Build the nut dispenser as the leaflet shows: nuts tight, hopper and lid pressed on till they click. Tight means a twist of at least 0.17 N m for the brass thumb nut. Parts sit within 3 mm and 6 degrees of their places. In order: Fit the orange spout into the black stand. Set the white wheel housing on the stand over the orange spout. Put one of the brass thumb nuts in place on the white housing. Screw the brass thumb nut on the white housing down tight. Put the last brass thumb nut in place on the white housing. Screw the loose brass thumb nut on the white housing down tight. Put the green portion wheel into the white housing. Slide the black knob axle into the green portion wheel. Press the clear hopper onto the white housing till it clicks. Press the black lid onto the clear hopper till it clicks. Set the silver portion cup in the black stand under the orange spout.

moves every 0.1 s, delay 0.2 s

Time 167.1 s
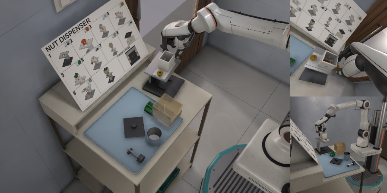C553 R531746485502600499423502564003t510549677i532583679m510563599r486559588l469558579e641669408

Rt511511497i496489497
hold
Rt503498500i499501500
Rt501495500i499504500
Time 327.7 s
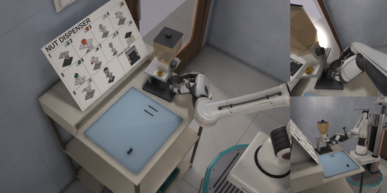C553 R538768466438556555566499575032t522530676i522603678m509564589r486560580l469559573e653699403

R486503508
R485501510
R486500510t499513498r500501499
R486499509
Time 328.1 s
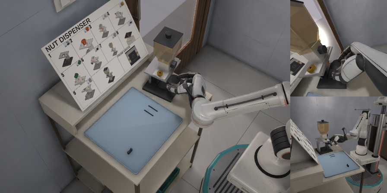C553 R533770468437554556566500575032t522530676i522603678m509564589r486560580l469559573e649699403

R489499507
R492500505
R495500503t502512498
R497500502
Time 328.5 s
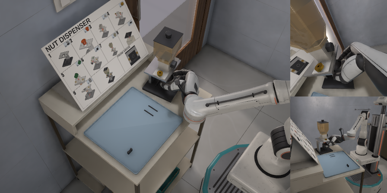C553 R527770472437554555566500575032t520530676i522603678m509564589r486561579l469559572e641699404

R499501501
hold
R501501500
hold
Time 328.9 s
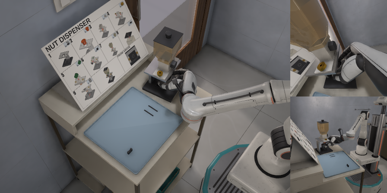C553 R525770473437554556566500575032t521530676i522603678m509564589r486561579l469559572e640699404

hold
Rt501510499i501491499
Rt500503500i500497500
Rt500499500i500501500
Rt500499500i500501500
Rt500498500i500502500
Rt500498500i500502500
Rt500494500i500505500m500499503r500499502l500499502
Rt500492500i500507500m500499508
